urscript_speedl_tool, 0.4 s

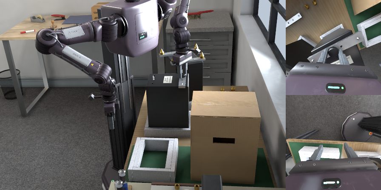R -211 900 1496, 1 100 0, -1 0 100, 70. L 159 761 1716, -1 100 0, -66 0 -75, 35. Base. Camera 1790, -3 45 89, 100 7 0

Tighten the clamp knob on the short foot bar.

speedl(in_tool([0.000, 0.000, 0.000, 0.00, 0.00, 0.00]), a=5) # right
rq_move(92) # right
speedl(in_tool([0.003, -0.001, 0.000, 0.00, 0.00, 0.00]), a=5) # left
rq_move(140) # left
set_base([0.000, 0.000, 0.000])
